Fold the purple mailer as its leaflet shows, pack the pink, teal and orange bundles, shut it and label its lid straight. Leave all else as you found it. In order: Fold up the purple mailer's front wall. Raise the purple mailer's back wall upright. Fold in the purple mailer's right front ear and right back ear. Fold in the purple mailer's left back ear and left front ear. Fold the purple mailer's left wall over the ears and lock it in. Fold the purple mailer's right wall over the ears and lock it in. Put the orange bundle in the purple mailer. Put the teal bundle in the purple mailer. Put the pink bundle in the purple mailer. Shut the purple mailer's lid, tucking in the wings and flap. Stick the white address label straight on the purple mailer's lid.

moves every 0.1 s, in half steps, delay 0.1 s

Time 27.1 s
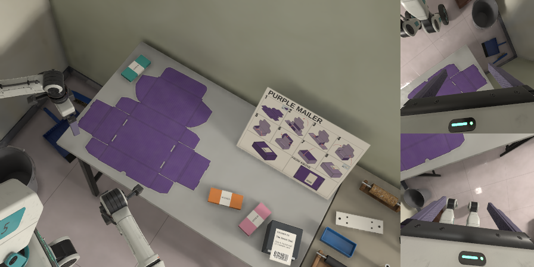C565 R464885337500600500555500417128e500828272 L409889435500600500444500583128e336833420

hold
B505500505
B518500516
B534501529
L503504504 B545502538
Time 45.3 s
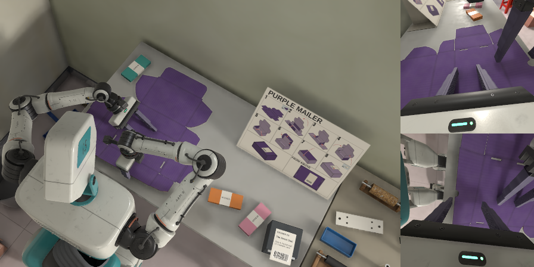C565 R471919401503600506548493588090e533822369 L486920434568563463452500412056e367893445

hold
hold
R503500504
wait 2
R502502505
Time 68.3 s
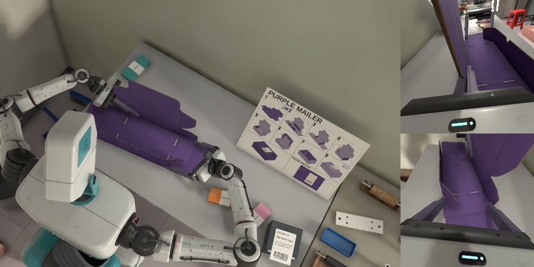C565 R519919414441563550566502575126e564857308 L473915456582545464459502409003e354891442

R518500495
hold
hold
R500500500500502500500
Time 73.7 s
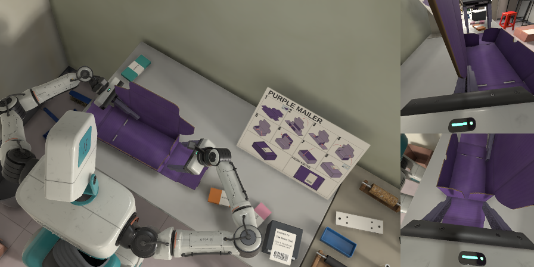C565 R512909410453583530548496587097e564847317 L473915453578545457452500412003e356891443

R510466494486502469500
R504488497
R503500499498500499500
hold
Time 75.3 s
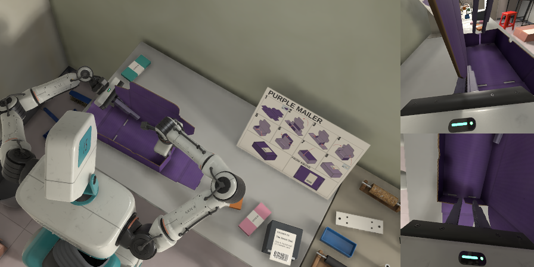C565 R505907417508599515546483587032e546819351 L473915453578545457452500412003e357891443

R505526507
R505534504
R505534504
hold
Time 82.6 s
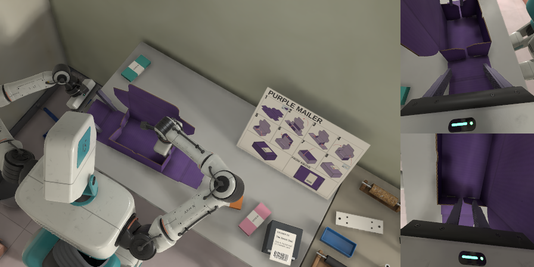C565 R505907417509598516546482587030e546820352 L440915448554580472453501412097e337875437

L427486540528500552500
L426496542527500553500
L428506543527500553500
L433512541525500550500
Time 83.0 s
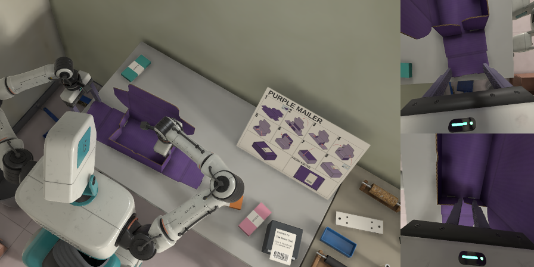C565 R505907417509598516546482587030e546820352 L424912457519598491454501411097e342869442

L461510525516500532500
L488506510
hold
hold
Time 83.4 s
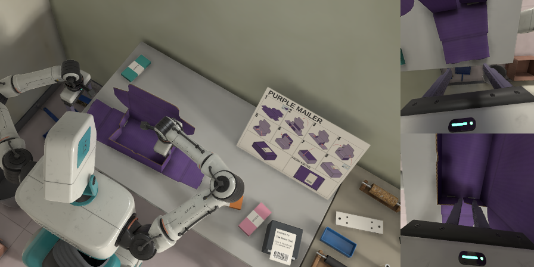C565 R505907417509598516546482587030e546820352 L416913461500600501453501411097e346868445

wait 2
L502528496500500500460
L503550490500498500460
L506540487499496502460
L514516489
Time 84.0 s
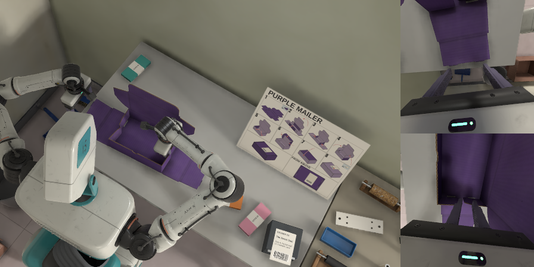C565 R505907417509598516546482587030e546820352 L416918459500600501454501411097e345870444

L523490489500500500469e515490510
L532468484498498499500e523476516
L542454478498490499500e532466520
L548452474498478499500e539454521
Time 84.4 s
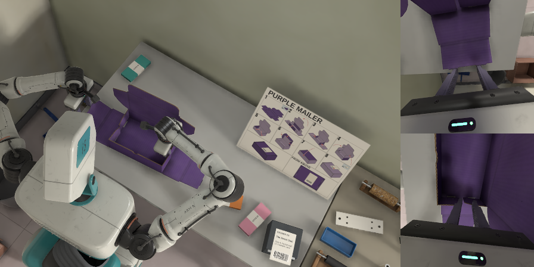C565 R505907418509598515545482587030e546820352 L419916457499600502456501410058e348868446

L541460480497458496500e526448515
L529466485495440496500e513464506
L522472486490434488500e493484497
L521482484481434480500
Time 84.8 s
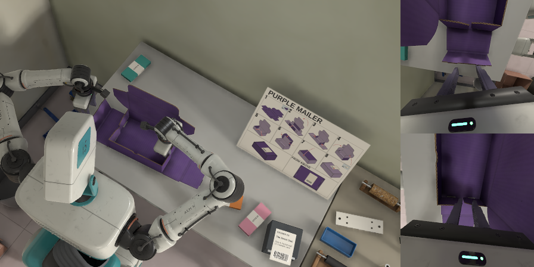C565 R505907418509598516546482587030e546820352 L427906452500600499485500401054e354858449

L519490483474438472500
L521496484469442467500
L524502483464448465500
L526504484458452464500
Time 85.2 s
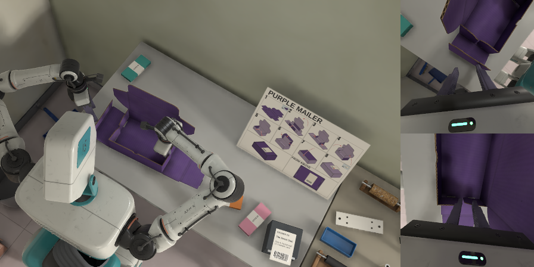C565 R505907418509598516546482587030e546820352 L430903447523596487530480407054e344860445

L526506484455454465500
L531508482452456466500
L537508478447462468500
L541508475448468470500
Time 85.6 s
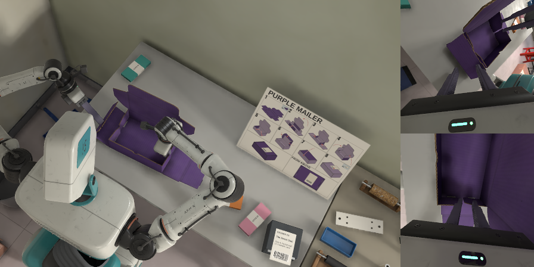C565 R505907418509598516546482587030e546820352 L436904443555578470548441435054e330863435

L543512476458472482500
L543514476469476496500
L553518468484486514500
L559522462500494531500
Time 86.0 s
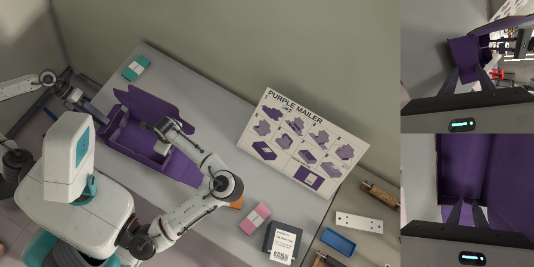C565 R505907418509598515546482587030e546820352 L442904439573558464549419468054e326865430

R503534499 L552524467514500545500
R503532499 L538512481524502552500
R504532500 L527518486531502560500
L520526492534500563500
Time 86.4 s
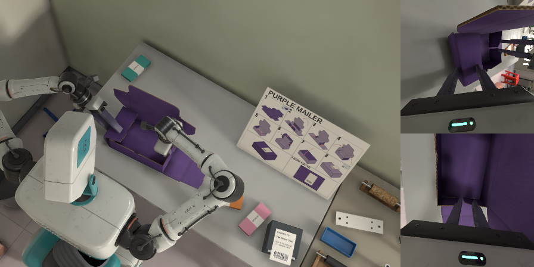C565 R506907418509598516546482587030e546820352 L452906433553580472572440464054e343865444

Re506514505 L512536499535500566500e667446546
L507540503534500563500e664440524
L505528504523502540500e606460507
L502512505511502514500
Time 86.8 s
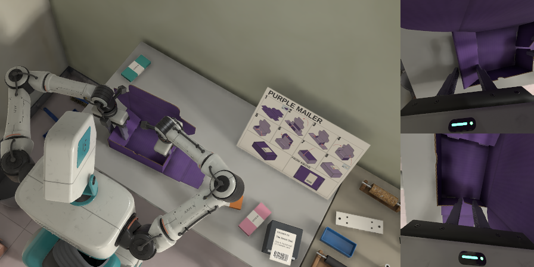C565 R506907418509598515546483587031e546820352 L455913431509599494589489456054e377854454

L499504506
hold
L499502506501500503460
L493508510501500503460
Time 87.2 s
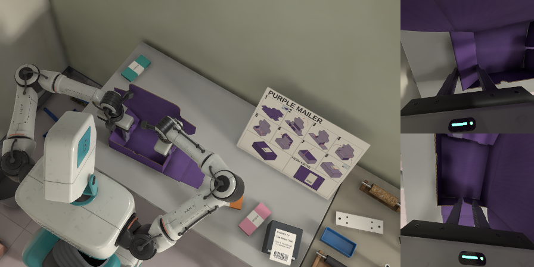C565 R506907418508598515546483587031e546820352 L455914431504600498589496455054e382853454

R504532500 L485516513502500505460
R504530500 L481518515
R504526500 L484516514502500505500
R504524500 L490510511503500504500
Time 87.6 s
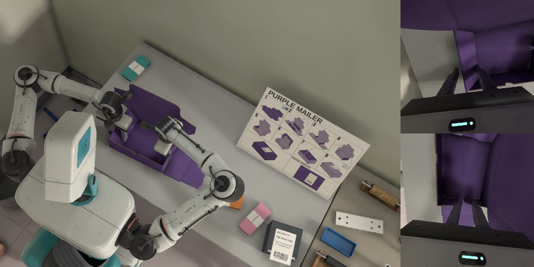C565 R506907418508599515546483587031e546820352 L453916432501600499589498455054e380854454

R504520500 L496506509
L497504505502500501460
L493502505501500503471
hold
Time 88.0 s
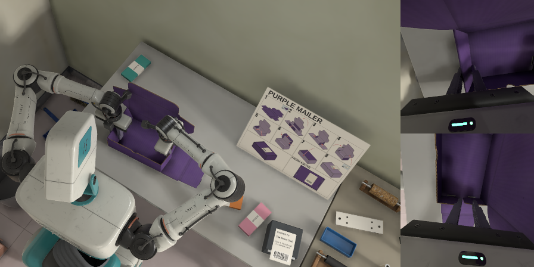C565 R506907418508599515546483587032e546820352 L452917433500600499589499455024e379854455

hold
L496502503
hold
hold
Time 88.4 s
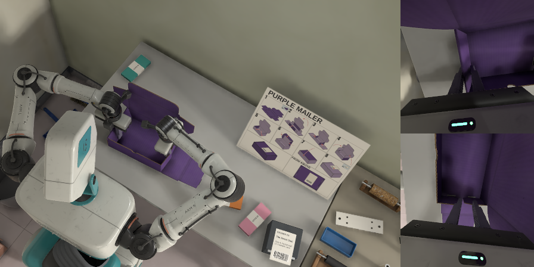C565 R506907418508599515546483587032e546820352 L451917433500600500590500455020e379854454

hold
hold
hold
hold
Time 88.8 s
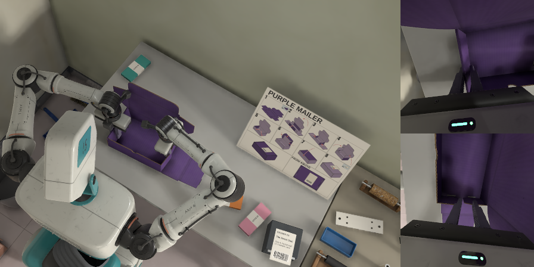C565 R506907418508599515546483587032e546820352 L451918434500600500590500455016e379854454

hold
hold
hold
hold
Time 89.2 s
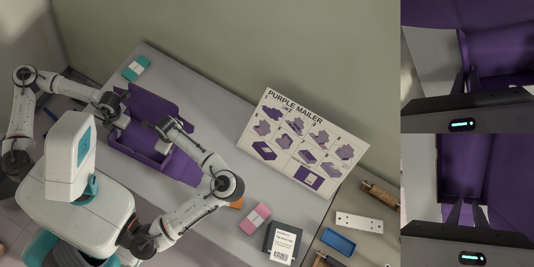C565 R506907418508599515546483587032e546820352 L451918434500600500590500455013e379854454

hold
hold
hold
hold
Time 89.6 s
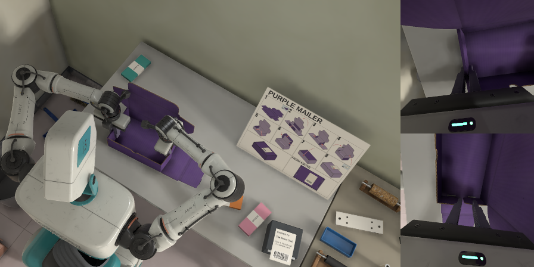C565 R506907418508599515546483587032e546820352 L450918434500600500590500456010e378854454

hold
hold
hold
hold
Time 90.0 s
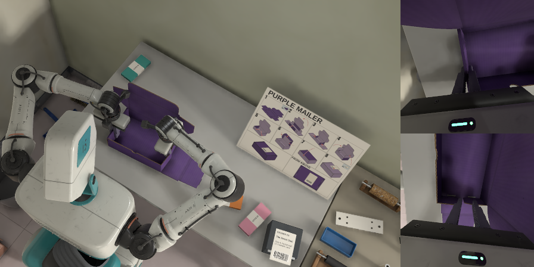C565 R506907418508599515546483587032e546820352 L450918434500600500590500456009e378854454

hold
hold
L508502497500502500540
L508502497500502500540
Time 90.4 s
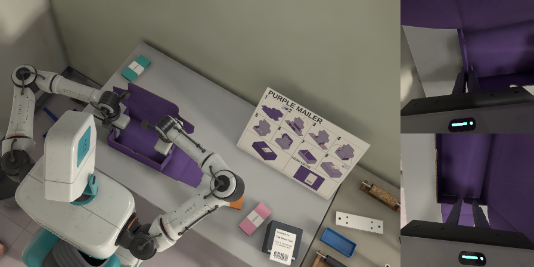C565 R506907418508599515546483587032e546820352 L450918434499600500590500456008e378854454

L508502497500502500540
L508502497500502500540
L504502502500500500540
L501500503500500500533
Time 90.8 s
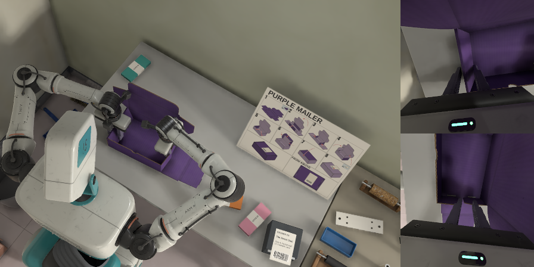C565 R506907418508599515546483587032e546820352 L451918433499600500589500455047e379854455

L501500503
hold
hold
L489500508
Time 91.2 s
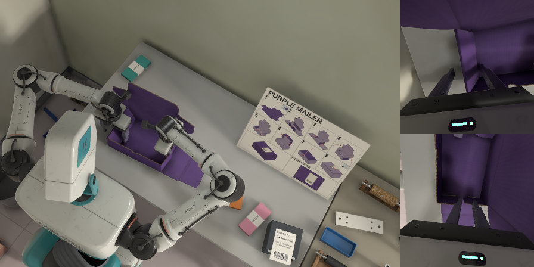C565 R506907418508599515546483587032e546820352 L451917434500600500589500455080e379854454

L470498521501502503500
L469492523507512512500
L486486520516526526500
L504482515522536533500e580450495
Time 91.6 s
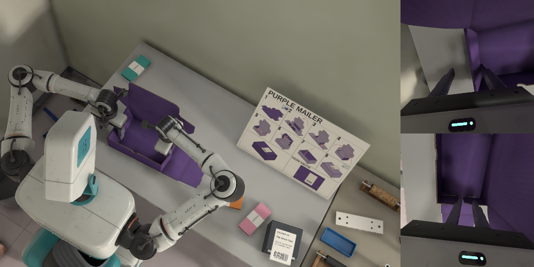C565 R506907418508599515546483587032e546820352 L446917437496600503587505451080e377853454

L513480515524540534500e593426483
L515482514524542534500e593412469
L519484511525544532500e585420461
L521484512524546527500e577432455
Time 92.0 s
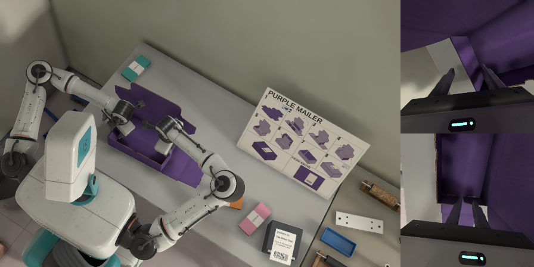C565 R506907418508599515546483587032e546820352 L448912439475594524564535432080e396838451

L523484511524548525500e567448457
L526488510523550522500e558452455
L524492510519552520500e541462462
L523492511512554517500
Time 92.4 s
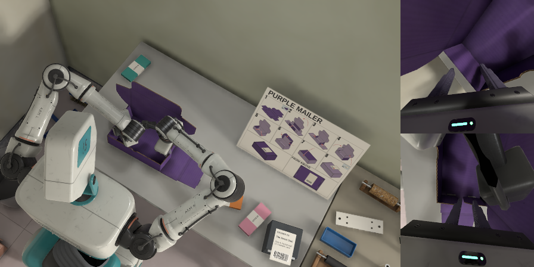C565 R506907418508599515546483587032e546820352 L453909441471581551527558423080e412826441

L525498508506558516500
L518504509507548512500
L507516508503530508500
L498520508502520505500
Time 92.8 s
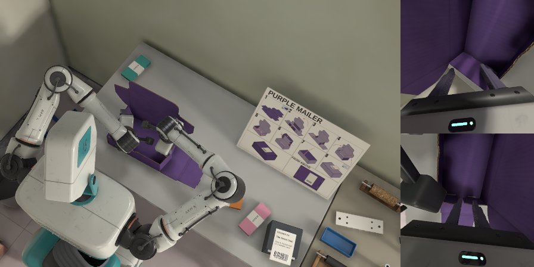C565 R506907418508599516546483587032e547821352 L458908443486575565490564424080e413822439

L494520508501516503500
L489516508501516503500
L485516508500518504500
L483522507499518506500
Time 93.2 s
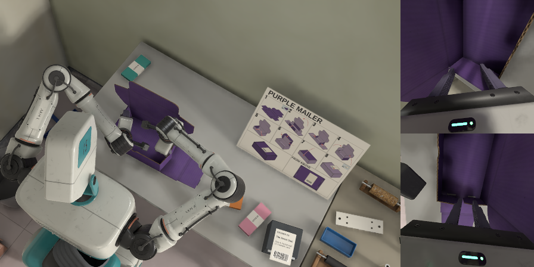C565 R506907418508599515546483587032e546820352 L459910444495574567479565427079e411823440

L481528506499512506500e489516514
L481534506501508507500e497524514
L481540506501508507500
L481542506498508508500
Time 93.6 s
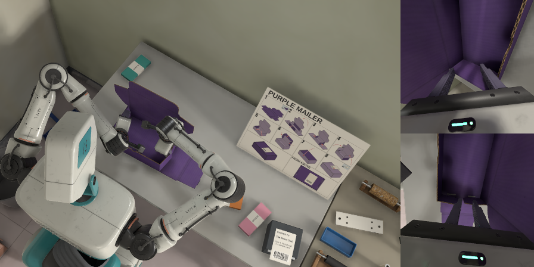C565 R506907418508598515546483587032e546820352 L459910444500574568474565429079e409824441

L485544504
L488544503
L490544502
L493544501
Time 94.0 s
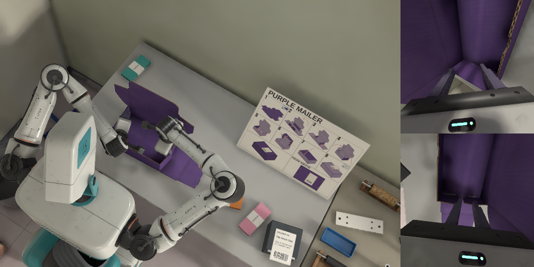C565 R506907418508598515546483587032e546820352 L459911445500572569472566431079e410824441

L493546501
L496546500
hold
hold
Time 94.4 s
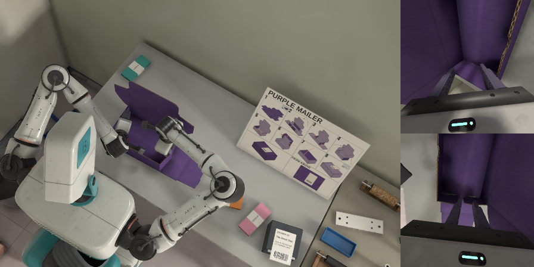C565 R506907418508598515546483587032e546821352 L459911445499572569471566431079e410824441

hold
hold
hold
L496544500
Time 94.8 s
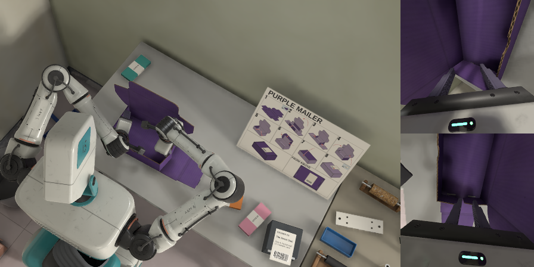C565 R506907418508598515546483587032e546821352 L459911445499572569470566431079e411825441

hold
hold
L496544500
hold
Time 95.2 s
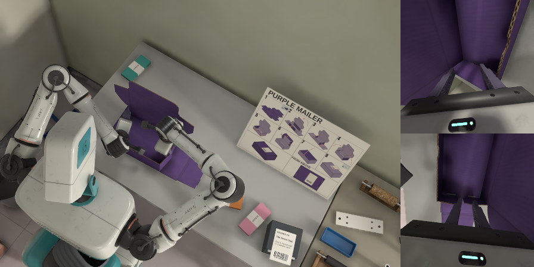C565 R506907418508598515546483587032e546821352 L459911444499572569470566431079e411825441

L495542502
L494532504493492497500
L492520507493482497500
L490514511495480497500
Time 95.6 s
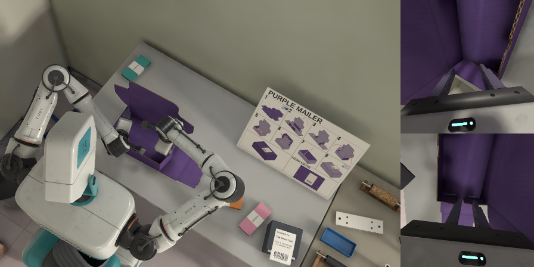C565 R506907418508599515546483587032e546821352 L459911445498573569472566430078e411825441

L487508514496484498500
L486510515496494498500
L486512515497504501500
L485514513499510502500
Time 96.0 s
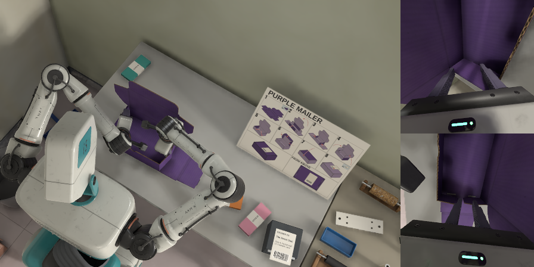C565 R506907418508599515546483587032e546821352 L458910446496574568476565428080e410825441

L486516511499510502500
L484524510496508503500
L484532510497506505500
L484540510499506506500
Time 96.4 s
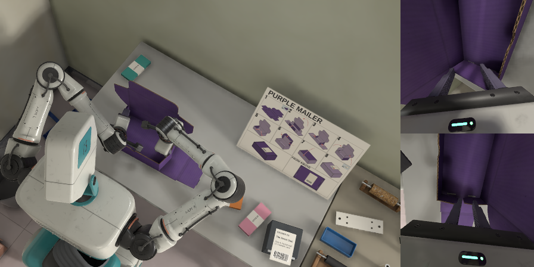C565 R506907418508598516546482587032e546820352 L458910446502574567471565430079e406824443

L484546510499506506500
L484548510499506506500
L487548509
L490550506
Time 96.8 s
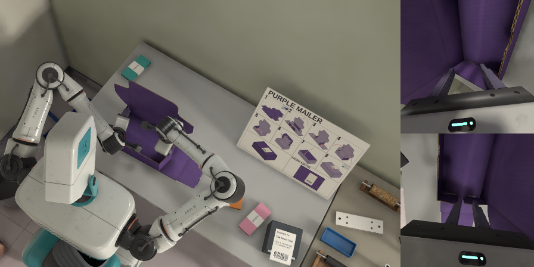C565 R506907418508598516546482587032e546820352 L458911446504573568471566431079e406825443

L493550505
L496550505
L498552504
L499552502497506507500
